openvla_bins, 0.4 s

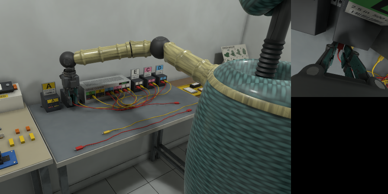R -408 19 1208, -5 91 41, 80 -21 56, 22. Base. Camera 598, 6 -91 -41

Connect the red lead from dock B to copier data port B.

154 108 124 129 130 130 100 128 128 128
